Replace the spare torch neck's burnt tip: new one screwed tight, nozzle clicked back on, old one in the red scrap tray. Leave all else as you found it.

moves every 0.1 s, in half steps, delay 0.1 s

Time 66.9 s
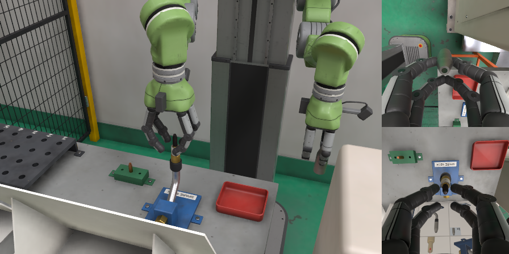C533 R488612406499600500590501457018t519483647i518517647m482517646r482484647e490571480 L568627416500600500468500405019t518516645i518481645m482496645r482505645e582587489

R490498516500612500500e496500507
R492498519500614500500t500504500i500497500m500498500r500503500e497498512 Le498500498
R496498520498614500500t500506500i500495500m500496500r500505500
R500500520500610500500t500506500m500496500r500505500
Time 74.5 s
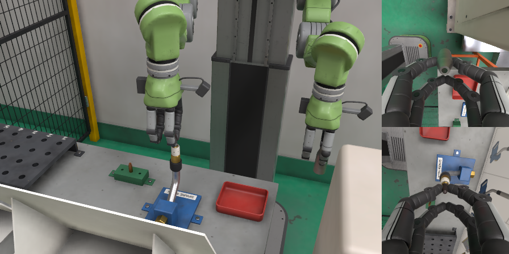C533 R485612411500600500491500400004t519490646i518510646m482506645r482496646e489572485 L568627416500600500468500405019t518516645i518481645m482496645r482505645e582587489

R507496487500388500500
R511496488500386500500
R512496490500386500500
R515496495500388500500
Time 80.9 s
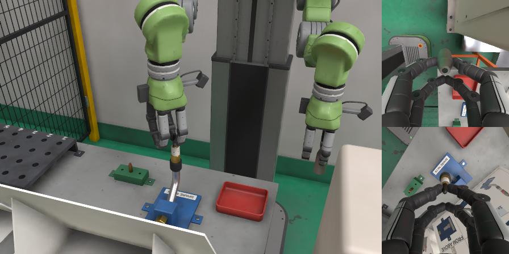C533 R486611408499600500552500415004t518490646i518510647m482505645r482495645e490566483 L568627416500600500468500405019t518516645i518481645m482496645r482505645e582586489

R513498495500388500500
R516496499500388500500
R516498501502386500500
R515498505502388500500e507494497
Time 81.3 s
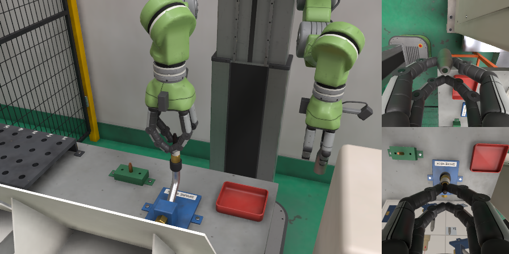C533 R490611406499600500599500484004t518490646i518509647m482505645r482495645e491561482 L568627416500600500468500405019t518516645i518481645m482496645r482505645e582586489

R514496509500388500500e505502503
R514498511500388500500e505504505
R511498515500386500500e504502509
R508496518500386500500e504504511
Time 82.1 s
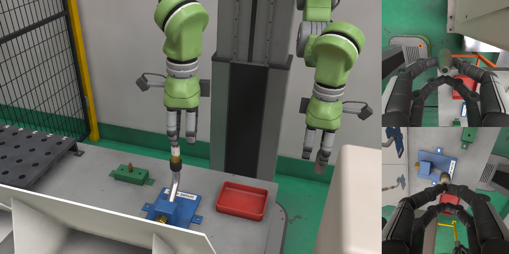C533 R495611410499600500500500600004t518490646i518509647m482505645r482495645e493562487 L568627416500600500468500405019t518516645i518481645m482496645r482505645e582586489

R490498518500386500500e496504511
R488498516502386500500e496502509
R485498513502386500500e494504507
R483498511500390500500e493504505
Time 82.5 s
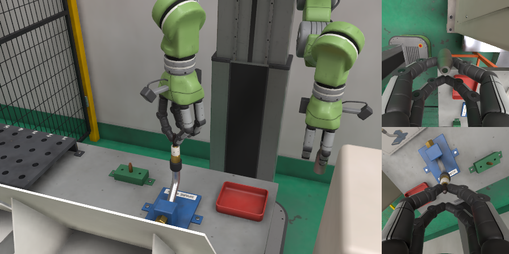C533 R493611414499600500424500565004t518490646i518509647m482505645r482495645e492563490 L568627416500600500468500405019t518516645i518481645m482496645r482505645e582586489

R486496507500412500500e495502503
R489498504500436500500e496496499
R493498503500466500500
hold
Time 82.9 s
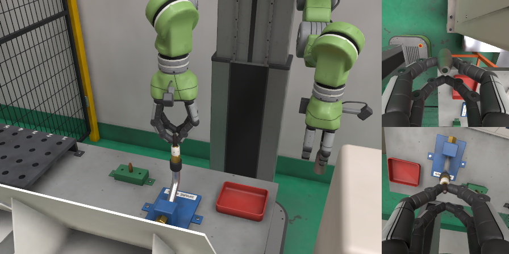C533 R490611415500600500400500502004t518490646i518509647m482505645r482495645e491563491 L568627416500600500468500405019t518516645i518481645m482496645r482505645e582586489

Ri500468481
R500498502500500500500
hold
Rt500517491i500475487m500479488r500521488
Rt500506498i500491497m500492497r500508497
R502498502500506500500t500499500i500501500m500501500r500499500
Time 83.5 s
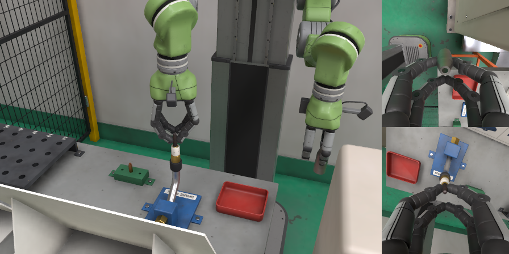C533 R490611415500600500400500498004t518490646i518509647m482505645r482495645e491563491 L568627416500600500468500405019t518516645i518481645m482496645r482505645e582586489

R503498503500524500500t500499500
R508498502498548500500t500499499i500501499m500501499r500499499
R513498499498578500500t500498499i500502499m500502499r500498499
R515500497500602500500t500495500i500505500m500507500r500494500
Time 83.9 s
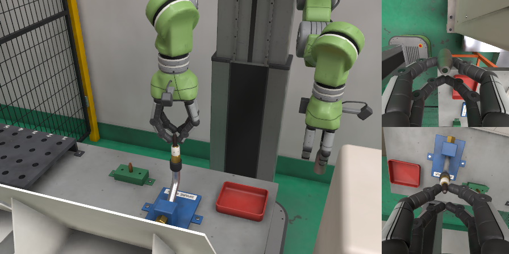C533 R491611415500600500401500517009t518487647i518512647m482507646r482493645e491564491 L568627416500600500468500405019t518516645i518481645m482496645r482505645e582586489

R514500493500610500500i500505500m500508501r500493501
R512498490498612500500t500498500i500503500r500493501
R509498488498614500500m500504501r500496501
R505498487500614500500
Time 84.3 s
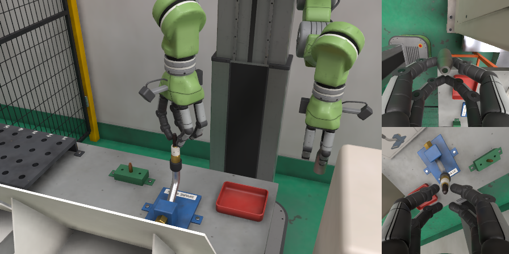C533 R494611413500600500445500583018t518483646i518516647m482514646r482486646e493568488 L568627416500600500468500405019t518516645i518481645m482496645r482505645e582586489

R501498486500612500500e501508476
R497500485498612500500r500499500e499502484
R493498486498614500500e497498485
R490498490500614500500e495498485
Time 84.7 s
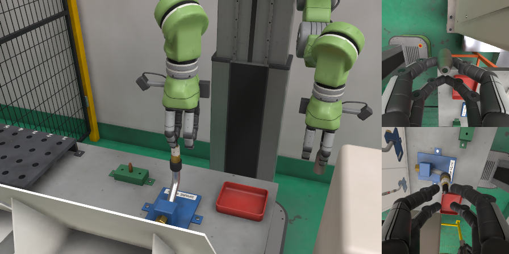C533 R494611409500600500527500596017t518484646i518516647m482516646r482484646e493570483 L568627416500600500468500405019t518516645i518481645m482496645r482505645e582587489

R488498491500612500500
R485498493498612500500e494502490
R484498497498614500500e493498496
R484498501500614500500e493500496
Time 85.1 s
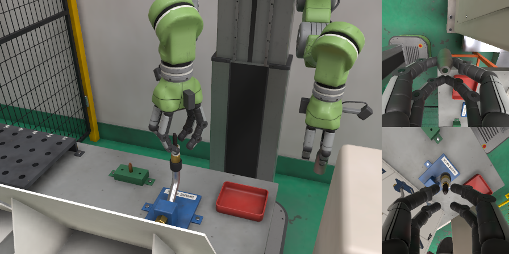C533 R492611406500600500591500541017t518484646i518516647m482516646r482484646e492570480 L568627416500600500468500405019t518516645i518481645m482496645r482505645e582587489

R481498504500612500500e492502498
R482498508498612500500e491502504
R485498511498614500500e494502507
R487498514500614500500e494500507
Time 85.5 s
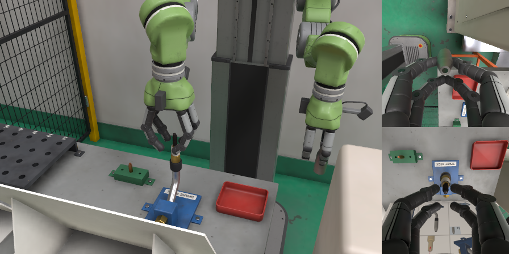C533 R488611406500600500591500457017t518484646i518516647m482516646r482484646e490571481 L568627416500600500468500405019t518516645i518481645m482496645r482505645e582587489

R488500516500612500500e496502507
R492500519500612500500t500502500i500497500m500498500r500502500e497500512
R496498520500612500500t500504500i500495500m500496500r500504500e499498516 Le500500498
R500498520500610500500i500495500m500495500
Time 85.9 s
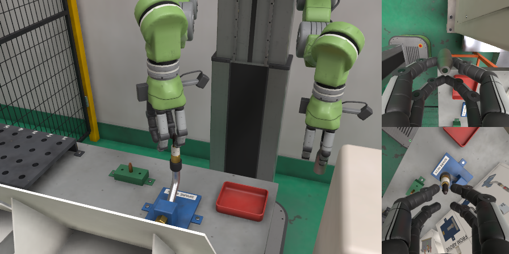C533 R486611409500600500526500404016t518484646i518516647m482516646r482484646e489571483 L568627416500600500468500405019t518516645i518481645m482496645r482505645e582586489

R502500517500590500500t500504500i500495500m500495500r500504500
R501498513500564500500t500504500i500498500m500495500r500504500
R500500508500532500500t500504500i500500499m500495500r500504500
Rt500499500i500500499m500495500r500504500
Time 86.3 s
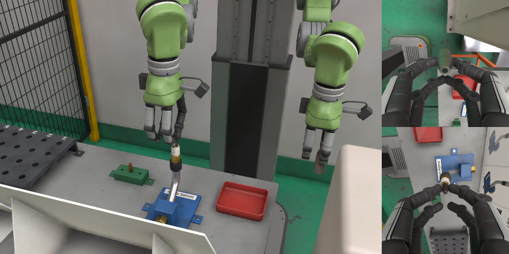C533 R486611412500600500460500409008t518488646i518512647m482510647r482489646e489573485 L568627416500600500468500405019t518516645i518481645m482496645r482505645e582586489

Rm500495500r500504500
R500498502500494500500m500497500r500504500
R498498498500476500500t500504499i500495498m500495498r500505498
R497498495500452500500t500513495i500483493m500483491r500516492
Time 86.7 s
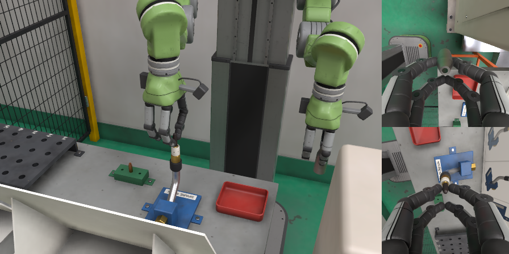C533 R486611412500600500458500409009t518488646i518513647m482506647r482492647e489574485 L568627416500600500468500405019t518516645i518481645m482496645r482505645e582586489

R498498491500422500500t500520490i500473485m500473482r500526483
R499498487500398500500t500521488i500470483m500470480r500529481
R503496486500390500500t500521489r500529482
R507496485500388500500i500470483
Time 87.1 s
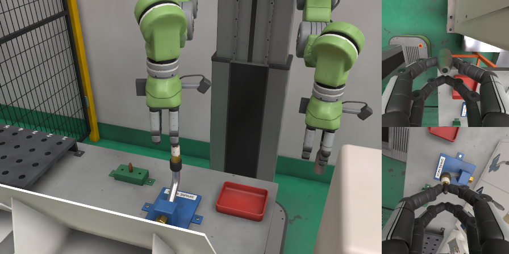C533 R486611410499600500512501401004t519491646i518510646m482504646r482494645e489571484 L568627416500600500468500405019t518516645i518481645m482496645r482505645e582586489

R509496488500388500500
R512496490500386500500
R516496493500386500500
R517496498500388498500
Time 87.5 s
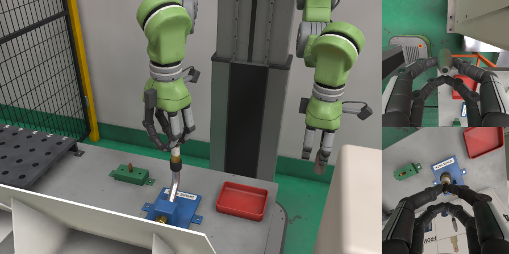C533 R488611406499600500583501445004t519491646i518510646m482504646r482494645e490566482 L568627416500600500468500405019t518516645i518481645m482496645r482505645e582586489

R516498501500388498500
R517496506500388500500
R516496510500388500500
R516498512500388500500
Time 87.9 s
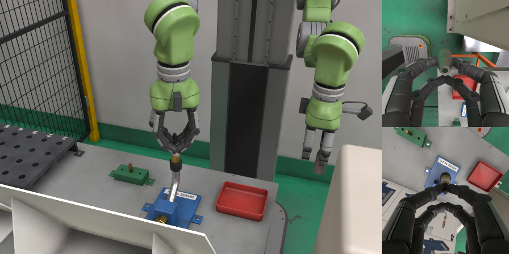C533 R491611406499600500596501527004t519491646i518510646m482504646r482494645e492562482 L568627416500600500468500405019t518516645i518481645m482496645r482505645e582586489

R513498515500388500500e504502509
R508496518500386500500e504506509
R506496520502386500500e502502511
R502498521502388500500e499504512
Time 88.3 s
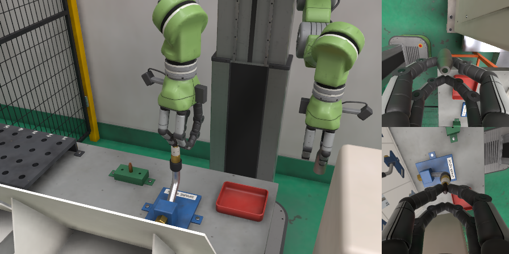C533 R494611408500600500541501591004t519491646i518510646m482504646r482494645e493561485 L568627416500600500468500405019t518516645i518481645m482496645r482505645e582587489

R497498522500388500500e499504514
R493496521500388500500e497504514
R490498518502388500500e496506509
R488498516502388500500e496506507
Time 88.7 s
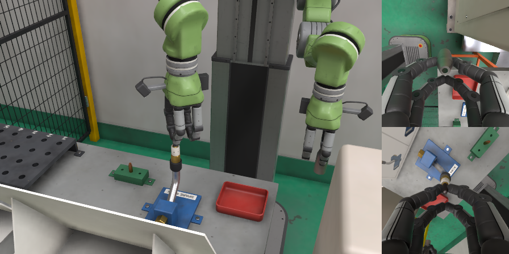C533 R494611412500600500458500591004t519490646i518510646m482504646r482494645e493562489 L568627416500600500468500405019t518516645i518481645m482496645r482505645e582586489

R485496513500386500500e494504507
R483496511500390500500e495504505
R484498507500410500500e496502501
R489500506502436500500
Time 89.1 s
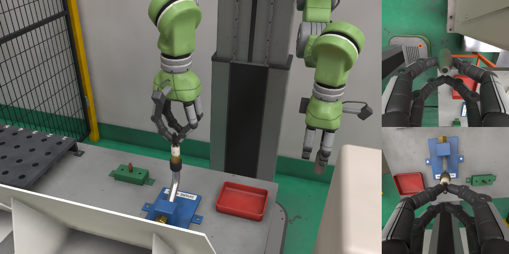C533 R491611415500600500404500528004t519491646i518510646m482504646r482494645e492564491 L568627416500600500468500405019t518516645i518481645m482496645r482505645e582587489

R493498503502466500500
R498496502500490500500
R499494504
R499494504
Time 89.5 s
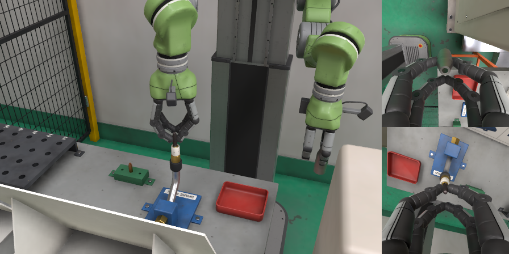C533 R490611415500600500400500497004t518491646i518510646m482504646r482494645e491563491 L568627416500600500468500405019t518516645i518481645m482496645r482505645e582587489

hold
hold
R503490503
R508480502
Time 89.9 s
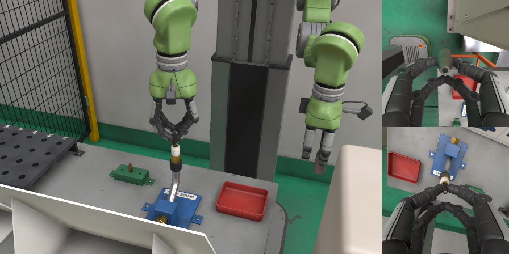C533 R490610415500600500400500498004t519491646i518510646m482504646r482494645e491562491 L568627416500600500468500405019t518516645i518481645m482496645r482505645e582587489

R516480501
R525486499
R539490498
R554494497
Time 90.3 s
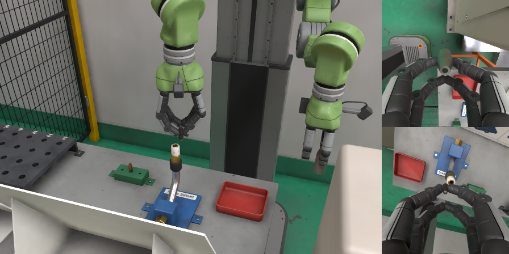C533 R494606414500600500400500498004t519491646i518510646m482504646r482494645e492560490 L568627416500600500468500405019t518516645i518481645m482496645r482505645e582587489

R573500495
R585508494
R585526494
R577544494
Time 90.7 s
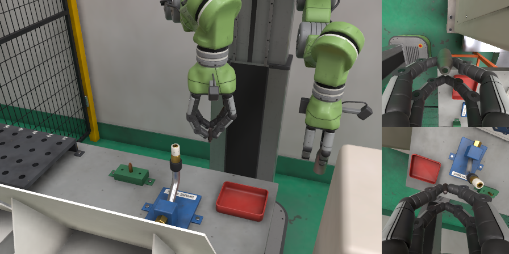C533 R511608413499600501400499498004t519491646i518510646m482504646r482494645e498561488 L568627416500600500468500405019t518516645i518481645m482496645r482505645e582587489

R562562495
R544576497
R533582501
R524578501
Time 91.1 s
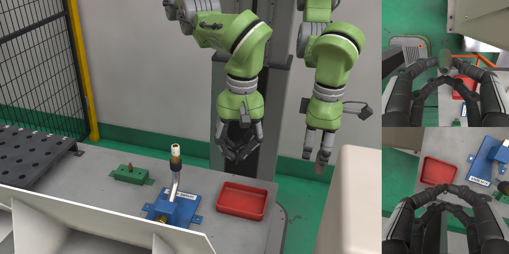C533 R524623411499600501400499498004t519491646i518510646m482504646r482494645e504568485 L568627416500600500468500405019t518516645i518481645m482496645r482505645e582587489

R518562502e506544499 Le500498498
R512544501
R506524501
hold
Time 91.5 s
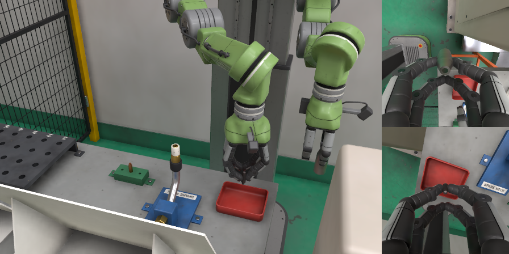C533 R528635411499600501400499498004t519491646i518510646m482504646r482494645e506576485 L568627416500600500468500405019t518516645i518481645m482496645r482505645e582587489

hold
hold
hold
hold
hold
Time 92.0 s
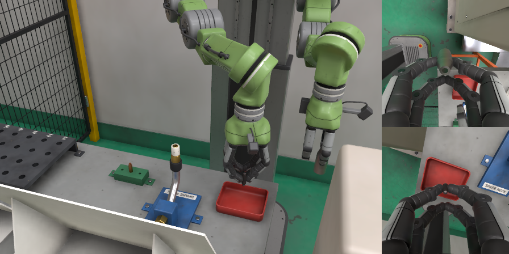C533 R528635411500600500400500498004t519491646i518510646m482504646r482494645e506577485 L568627416500600500468500405019t518516645i518481645m482496645r482505645e582586489

hold
R497512503
R499526504
R501538504
R502544502
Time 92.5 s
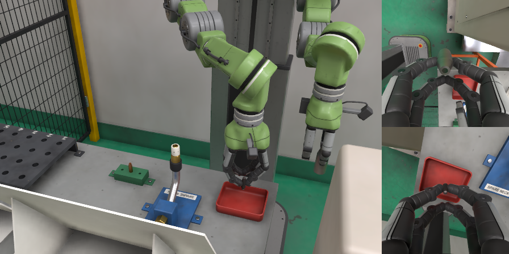C533 R528639411500600500400500498004t519491646i518510646m482504646r482494645e506578485 L568627416500600500468500405019t518516645i518481645m482496645r482505645e582587489

R502544502
R500536502t500516492i500477489m500477487r500522488
R500530502t500506498i500492497m500492497r500508497
R497524503t500499500i500501500m500501500r500499500
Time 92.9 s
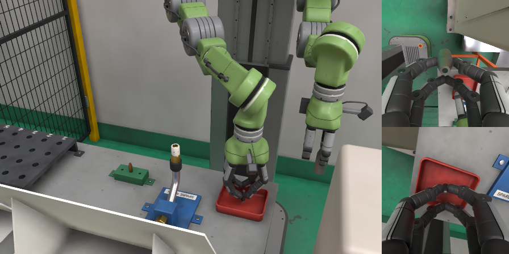C533 R528649411500600501400500498004t519490646i518510646m482504646r482494645e506581485 L568627416500600500468500405019t518516645i518481645m482496645r482505645e582587489

R499512504498500500500t500499500
Rt500498499i500501499m500501499r500499499
Rt500498499i500501499m500502499r500498499
Rt500495500i500505500m500507500r500493500
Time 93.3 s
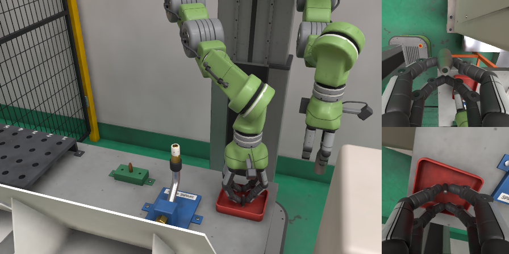C533 R528651411500600500400500498009t519488646i518513646m482506646r482492646e506583485 L568627416500600500468500405019t518516645i518481645m482496645r482505645e582586489

Rt500493501i500508501m500512501r500491501
Rt500495501i500506501r500492501
R497500503i500502500
R497498503m500503500r500497500
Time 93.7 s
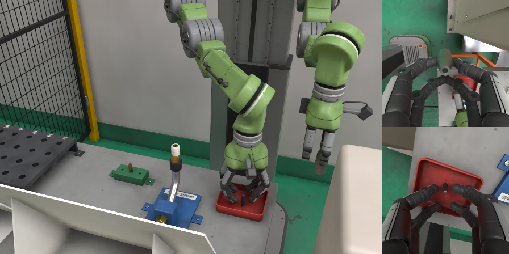C533 R528651411500600500400500498022t519481647i518519646m482517647r482483646e506583485 L568627416500600500468500405019t518516645i518481645m482496645r482505645e582587489

R500484502
R500468502
R497448505i500501501
R491432512
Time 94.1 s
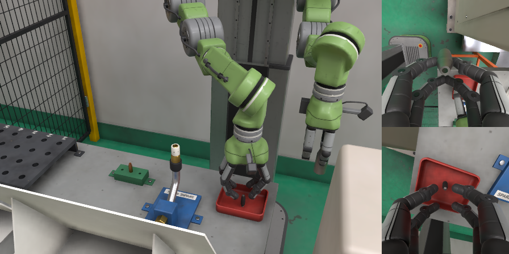C533 R528647411500600500400500498022t519481647i518519646m482519647r482481646e506582486 L568627416500600500468500405019t518516645i518481645m482496645r482505645e582586489

R470432532500502500500
R449444554502504500500
R436464570502508500500
R426482576502512500500
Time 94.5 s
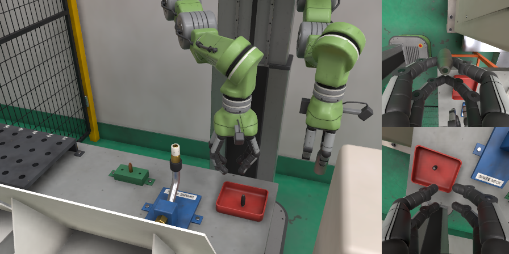C533 R521633419500600499400500500023t519481647i518520647m482519647r482481646e503580493 L568627416500600500468500405019t518516645i518481645m482496645r482505645e582586489

R417492572502514502500
R411496562502516502500
R405498549504516501500
R400500538504516501500
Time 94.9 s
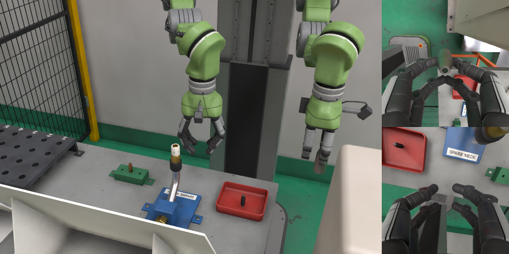C533 R502632433500600498401500511023t519481647i518520647m482519647r482481646e495582509 L568627416500600500468500405019t518516645i518481645m482496645r482505645e582586489

R396504527502516500500
R396508518502516502500
R393512512502518502500
R397516504502516502500
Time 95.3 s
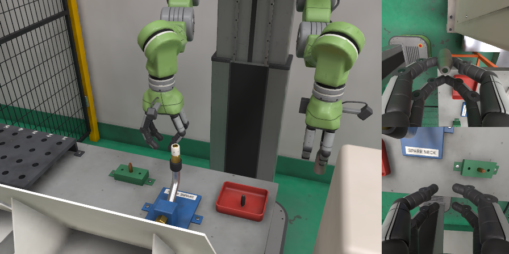C533 R480633438500600499403500523023t519481647i518520647m482519647r482481646e490583514 L568627416500600500468500405019t518516645i518481645m482496645r482505645e582587489

R412522501502514502500
R430528501500512502500
R457530501500508502500
R481526502500506502500
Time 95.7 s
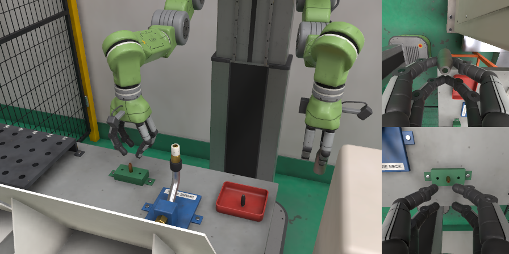C533 R462638438500600500406500533023t519481647i518520647m482519647r482481646e485584512 L568627416500600500468500405019t518516645i518481645m482496645r482505645e582587489

R495514503
hold
hold
hold
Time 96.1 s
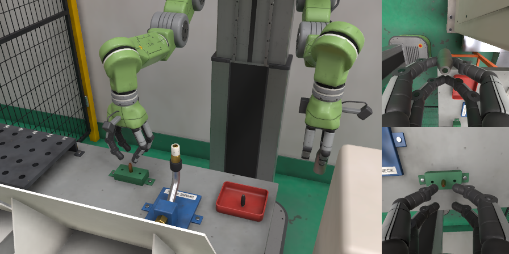C533 R461641438500600500406500535023t519481647i518520647m482519647r482481646e484585511 L568627416500600500468500405019t518516645i518481645m482496645r482505645e582587489

hold
hold
R502500500
hold
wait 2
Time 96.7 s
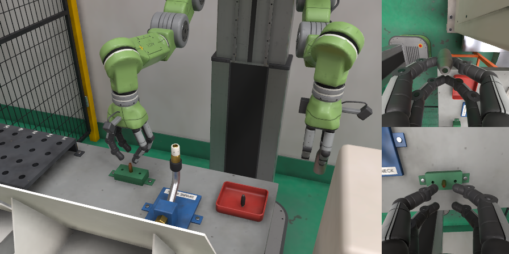C533 R461641438499600500406499535023t519481647i518520647m482519647r482481646e484586511 L568627416500600500468500405019t518516645i518481645m482496645r482505645e582587489

R503508503t500501500i500498499m500499500
R505518505t500505498i500492497m500493498r500506498
R503524505t500502500i500497500m500498500r500501501
R502524502t500502500i500498500m500498500r500502500
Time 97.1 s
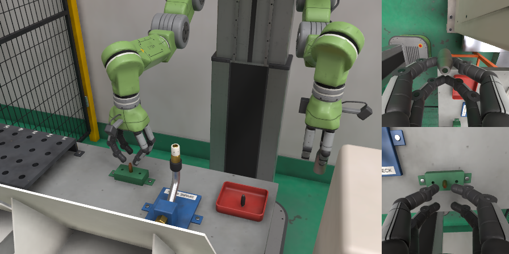C533 R461644438499600500406499535016t518484646i518515645m482516646r482483645e484587512 L568627416500600500468500405019t518516645i518481645m482496645r482505645e582587489

R502522502t500506499i500493498m500493498r500507498
R502520502t500504500i500497500m500497500r500504500
R500510502t500504501i500497501m500497501r500503501
R500502502t500498501i500503502m500498502r500501502
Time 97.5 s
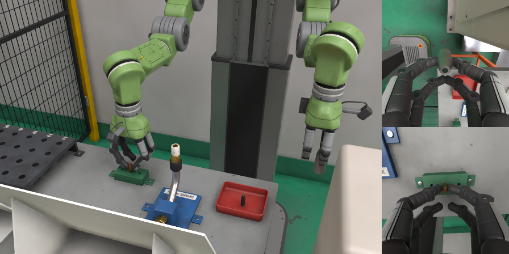C533 R462649438499600500406499535009t519488646i518512646m482512645r482487645e485589512 L568627416500600500468500405019t518516645i518481645m482496645r482505645e582587489

Rm500497501r500504501
Rm500495500r500505500
Rm500494500r500506500
Rr500506500
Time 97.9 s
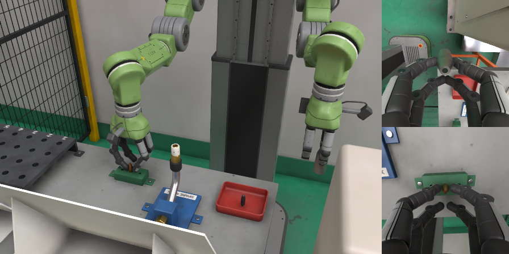C533 R461649438499600500406499535013t519486647i518514647m482508647r482491647e485589512 L568627416500600500468500405019t518516645i518481645m482496645r482505645e582587489

Rt500506498i500492497m500494497r500507497
Rt500503500i500497500m500497499r500503499
R502492502t500505500i500495500
R502484502t500503499i500495498m500493497r500507497
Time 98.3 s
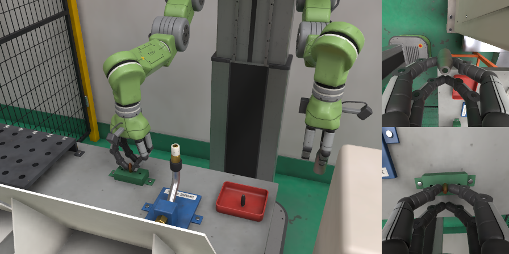C533 R462649438499600500406499535008t519488647i518512647m482507647r482493647e485589512 L568627416500600500468500405019t518516645i518481645m482496645r482505645e582587489

R500478502t500508496i500487494m500485493r500515493
R500470502t500512493i500480489m500479488r500521488
R502454502500498498500i500482491r500521489
R504436499500494498500t500513494m500479489r500521489
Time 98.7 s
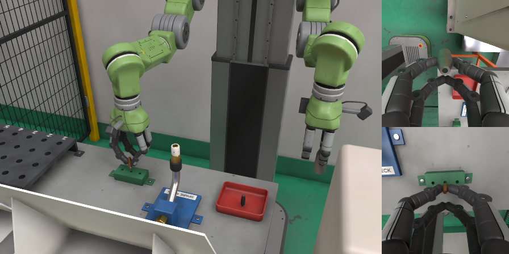C533 R462643438500600500406500534005t519490646i518510646m482505646r482495646e485587512 L568627416500600500468500405019t518516645i518481645m482496645r482505645e582586489

R510420494500490500500
R517406487500486500500
R524402483502484500500
R531404478502482500500e501454467
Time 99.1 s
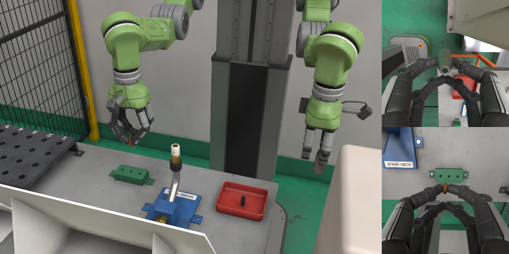C533 R464625436500600499404500526005t518490646i518510646m482505646r482495646e484579510 L568627416500600500468500405019t518516645i518481645m482496645r482505645e582586489

R542414468500480500500e503460460
R550428458500480500500e508460453
R560452452500480498500
R566476449500480498500
